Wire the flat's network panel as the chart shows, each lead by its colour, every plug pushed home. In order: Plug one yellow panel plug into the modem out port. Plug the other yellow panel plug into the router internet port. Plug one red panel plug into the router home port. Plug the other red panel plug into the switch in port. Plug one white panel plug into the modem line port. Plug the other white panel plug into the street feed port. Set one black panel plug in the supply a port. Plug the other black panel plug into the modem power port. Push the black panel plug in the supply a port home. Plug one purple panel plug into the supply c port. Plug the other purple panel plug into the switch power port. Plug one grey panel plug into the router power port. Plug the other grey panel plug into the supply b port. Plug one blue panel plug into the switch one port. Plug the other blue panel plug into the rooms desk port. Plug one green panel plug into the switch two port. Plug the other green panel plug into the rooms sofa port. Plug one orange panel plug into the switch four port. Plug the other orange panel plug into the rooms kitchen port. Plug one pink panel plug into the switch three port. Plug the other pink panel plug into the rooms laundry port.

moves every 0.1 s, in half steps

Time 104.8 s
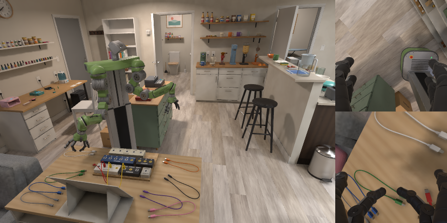C525 R318711543461592501580533550126t518417642i518583643m482518646r482482647e342675620 L501698682500600500421500438126t518574647i518426647m482426647r482574647e432662705

R609534459550496494500
R600534465552494490500
R588534472551494488500
R568532481541496488500
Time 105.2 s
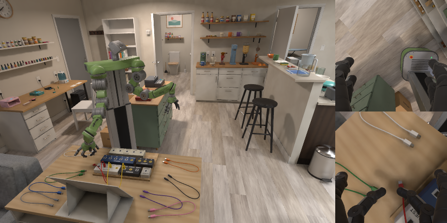C525 R338718537465588533579509561126t518417642i518583643m482518646r482482647e349660596 L501698682500600500421500438126t518574647i518426647m482426647r482574647e432662705

R546532489530498491500
R525532497515498494500
R513526501
R505516504
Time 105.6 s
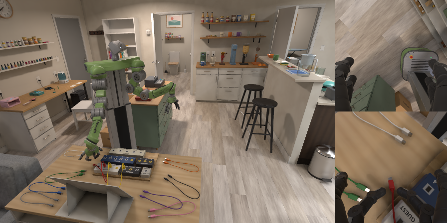C525 R343724536467585541578500562126t518417642i518583643m482518646r482482647e352656585 L500698682500600500421500438126t518574647i518426647m482426647r482574647e432662705

R501504502499500498500
hold
hold
Rt500509503i500494502m500502500r500498500
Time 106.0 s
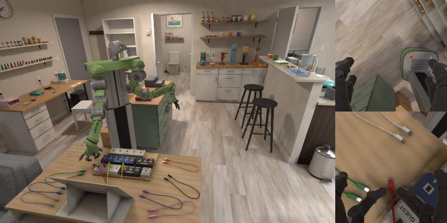C525 R344725536467585541578500562126t518418643i518583643m482518646r482482647e352656585 L501698682500600500421500438126t518574647i518426647m482426647r482574647e432662705

R500498503t500529507i500491503
Rt500529506i500482506
Rt500526501i500482505
Rt500517498i500484503
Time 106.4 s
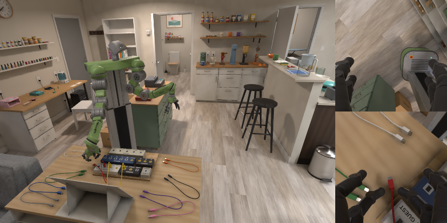C525 R343725536467585541578500562096t518452648i518563649m482520646r482480647e352656585 L500698682500600500421500438126t518574647i518426647m482426647r482574647e432662705

Ri500487501
Ri500489500
Ri500490499
Ri500490498
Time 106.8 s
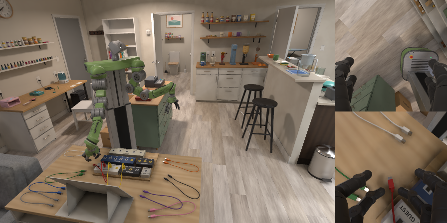C525 R343725536467585541578500562074t518459647i518549649m482520646r482480647e352656585 L501698682500600500421500438126t518574647i518426647m482426647r482574647e432662705

Ri500491498
Ri500494498
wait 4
R502498503
hold
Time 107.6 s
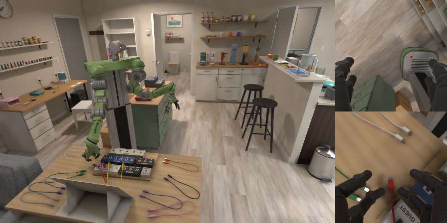C525 R344724536467585541578500562067t518459647i518541647m482520646r482480647e352656585 L500698682500600500421500438126t518574647i518426647m482426647r482574647e432662705

hold
hold
R500510503496500498500
R501522502494500495500
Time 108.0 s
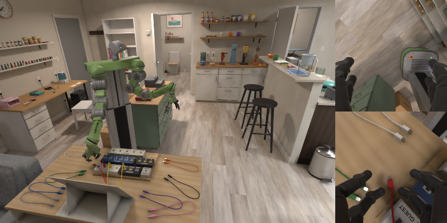C525 R344726536468586540578500562067t518459647i518541647m482520646r482480647e352657585 L501698682500600500421500438126t518574647i518426647m482426647r482574647e432662705

R501536502493500493500
R501544502490498493500
R501544502
R500534503
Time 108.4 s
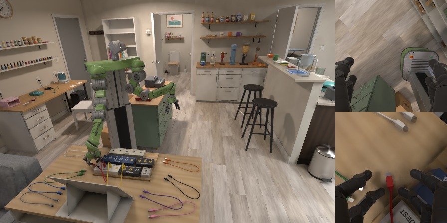C525 R344735536471589536578500563067t518459647i518541647m482520646r482480647e351663588 L500698682500600500421500438126t518574647i518426647m482426647r482574647e432662705

R500524500
R500518503
R500508503m500501501
hold
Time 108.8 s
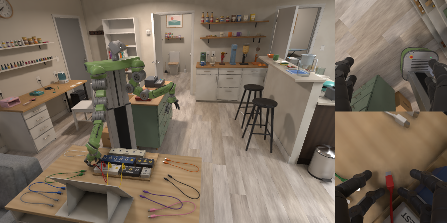C525 R344738536471589536578500563067t518459647i518541647m482519647r482480647e351665588 L500698682500600500421500438126t518574647i518426647m482426647r482574647e432662705

Rm500501501
hold
Rm500501500
Rm500503500r500508500
Rm500487499r500515498
Rm500480496
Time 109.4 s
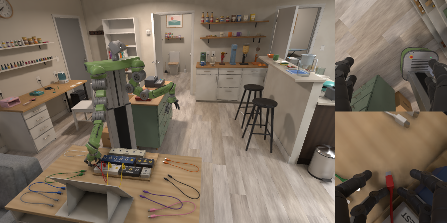C525 R344738536471589536578500563067t518459647i518541647m482514647r482490646e351665588 L500698682500600500421500438126t518574647i518426647m482426647r482574647e432662705

hold
Rr500506498
Rr500511495
Rr500516493
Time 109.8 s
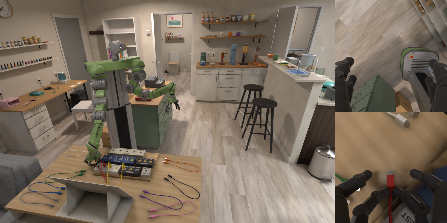C525 R344738536471589536578500563067t518459647i518541647m482509647r482490646e351665588 L501698682500600500421500438126t518574647i518426647m482426647r482574647e432662705

Rr500520490
Rr500524487
Rr500525486
hold
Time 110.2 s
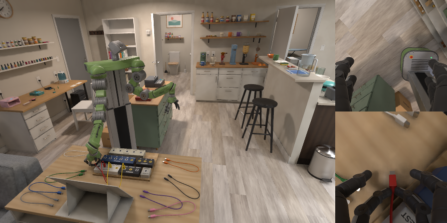C525 R344738536471589536578500563067t518459647i518541647m482513648r482494645e351665588 L501698682500600500421500438126t518574647i518426647m482426647r482574647e432662705

hold
hold
Rm500483491r500509492
Rm500482490
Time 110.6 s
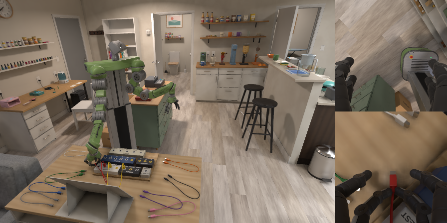C525 R344738536471589536578500563067t518459647i518541647m482512647r482493645e351665588 L501698682500600500421500438126t518574647i518426647m482426647r482574647e432662705

Rm500483491r500510492
Rm500486493r500513492
Rm500487494r500515492
hold
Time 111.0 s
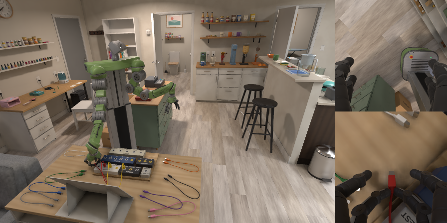C525 R344738536471589536578500563067t518459647i518541647m482511646r482492644e351665588 L501698682500600500421500438126t518574647i518426647m482426647r482574647e432662705

hold
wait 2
R500482503
R500462503498500497500
R500436503490494490500
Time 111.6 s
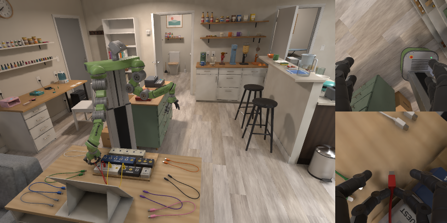C525 R345733536473590534578500563067t518459647i518541647m482511646r482492644e351664589 L501698682500600500421500438126t518574647i518426647m482426647r482574647e432662705

R499418508483488483500
R500396514474480474500
R506384518467476467500
R514382520463472462500
